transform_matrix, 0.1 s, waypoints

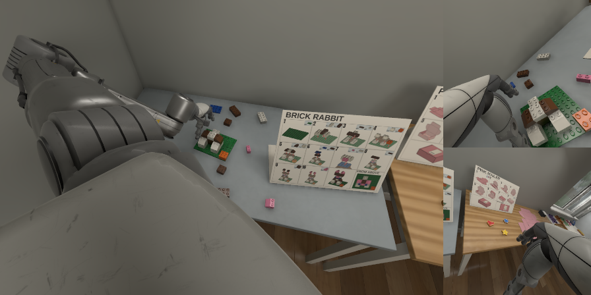R 588 -381 355, 0 0 -100, 100 -2 0, 104, tips 9 -10 133, 25 112 135, 7 113 135, -11 113 131. L 365 568 102, 1 0 -100, -85 -52 -1, 102, tips 9 9 133, 25 -107 137, 6 -111 135, -11 -43 71. Base. Head 55 55. Camera 95 60 767, 33 47 -82, 82 -57 0
right matrix: 0.020 1.000 -0.001 0.588 1.000 -0.020 -0.001 -0.381 -0.001 -0.001 -1.000 0.355; gripper: 0.104; thumb: 0.009 -0.010 0.133; index: 0.025 0.112 0.135; middle: 0.007 0.113 0.135; ring: -0.011 0.113 0.131
left matrix: 0.519 -0.854 0.007 0.365 -0.855 -0.519 0.003 0.568 0.001 -0.008 -1.000 0.102; gripper: 0.102; thumb: 0.009 0.009 0.133; index: 0.025 -0.107 0.137; middle: 0.006 -0.111 0.135; ring: -0.011 -0.043 0.071
base: 0.000 0.000 0.000
head: 0.959 0.961

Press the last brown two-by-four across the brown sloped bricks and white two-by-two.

right matrix: 0.020 1.000 -0.001 0.589 1.000 -0.020 0.004 -0.381 0.004 -0.001 -1.000 0.355
left matrix: 0.518 -0.856 0.005 0.380 -0.856 -0.518 0.000 0.588 0.002 -0.004 -1.000 0.109; gripper: 0.081; thumb: 0.011 -0.003 0.134; index: 0.025 -0.100 0.136; middle: 0.006 -0.097 0.135; ring: -0.011 -0.043 0.070
head: 0.950 0.960
